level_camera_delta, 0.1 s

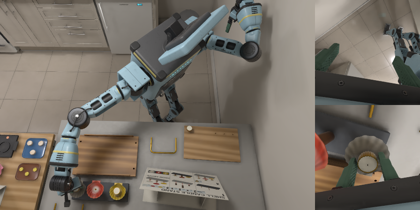R -465 1252 134, 0 100 0, -90 0 -43, 43. L 455 1004 1061, -1 100 1, -73 0 -68, 110. Base. Camera 1378, -2 89 45, 100 2 0

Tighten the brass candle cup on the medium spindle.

R501500499500446500500 L500500500
